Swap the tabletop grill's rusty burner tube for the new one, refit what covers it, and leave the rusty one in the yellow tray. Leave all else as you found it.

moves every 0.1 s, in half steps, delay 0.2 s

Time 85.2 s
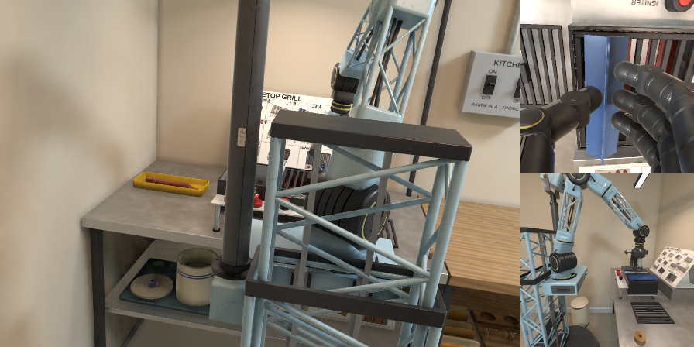C519 R561611601491600501402491517009t500483676i530515678m500515678r470516678e577473507

R499516502t500499500i500501500m500502501r500501500
R498532503
R498542503
R499536502t500499500
R500520500
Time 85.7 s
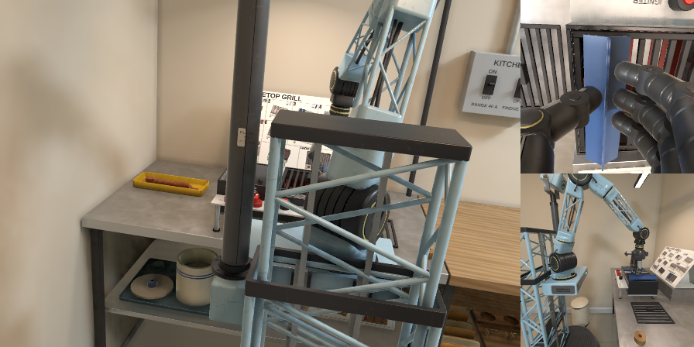C519 R560616602491600501402491517011t500482676i530516678m500516678r470517678e579475511

hold
hold
R498500499
hold
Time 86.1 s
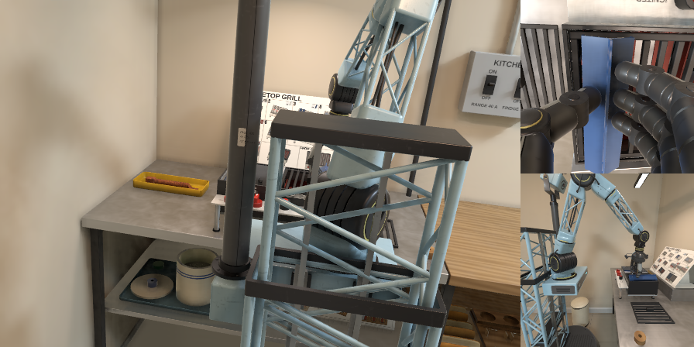C519 R560618602492600501402491517012t500481676i530516678m500516678r470517678e580476513

hold
Rt500502500i500498500m500497500r500498500
Rt500505500i500495500m500494500r500494500
Rt500505500i500495500
Rt500505500i500494500m500494500r500494500
Rt500505500i500494500m500494500r500494500
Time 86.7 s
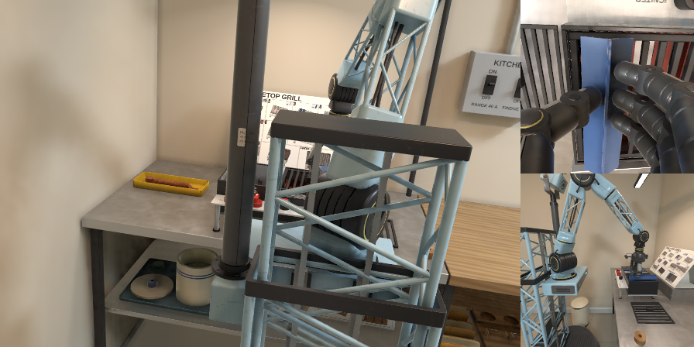C519 R560618602492600501402491517004t500485676i530513678m500512679r470513678e579476513

Rt500505500
Rt500505498i500498498m500497498r500497498
Rt500513493i500494496m500493496r500494496
Rt500521489i500490495m500489494r500489495
